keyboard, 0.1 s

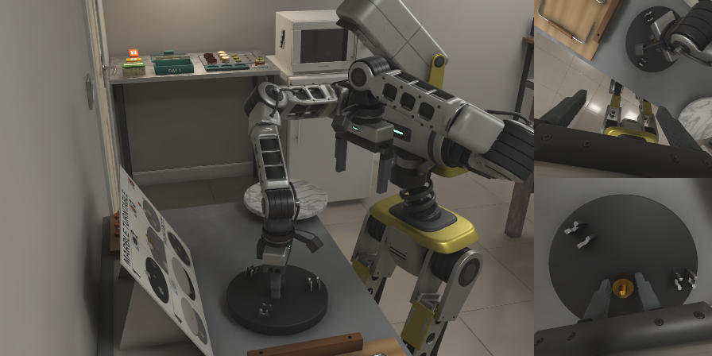R 27 742 1012, 0 100 0, -19 0 -98, 38. L 191 466 1007, 0 100 0, -56 0 83, 110. Base. Camera 788, 0 42 91, 100 0 0

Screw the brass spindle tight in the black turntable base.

R> a1 r1 q11
